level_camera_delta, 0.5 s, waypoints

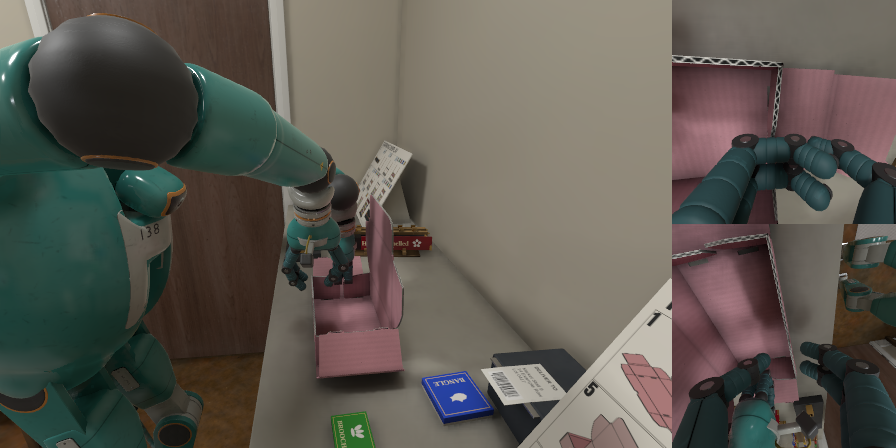R -44 314 581, -2 95 31, -100 -3 4, 32, tips 0 -23 145, 12 26 146, -12 25 146. L 6 398 701, 0 99 17, -8 -17 98, 0, tips 0 31 129, 12 23 92, -12 22 90. Base. Camera 425, -1 33 94, 100 2 0

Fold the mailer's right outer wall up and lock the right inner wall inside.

R522480468502541511504t500496500i500500500m500501500 L495512502502501501500t500500500i500498505m500499504 B500500500
